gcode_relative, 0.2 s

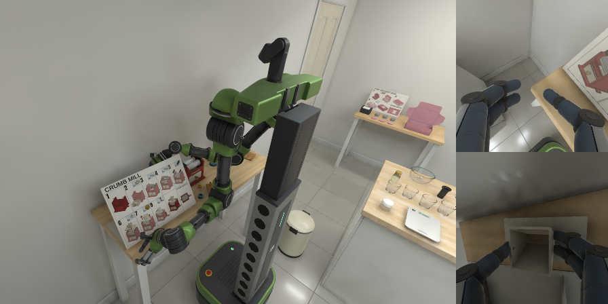R 532 296 81, 24 33 -91, -6 -93 -35, 54, tips 0 -34 144, 12 37 146, -12 37 147. L 170 592 46, 41 50 -77, 78 -63 0, 32, tips 0 25 145, 12 -24 146, -12 -24 147. Base. Camera -421 886 981, 49 -69 -53, -76 -64 11

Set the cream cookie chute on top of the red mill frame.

T1 G91 G1 X-0.1 Y-0.1 Z0.8 A0.0 B0.0 C0.0 S38.9
T1 M100 (index) 0.0 1.2 0.2
T2 G91 G1 X0.0 Y0.0 Z0.0 A0.0 B0.0 C0.0 S32.0
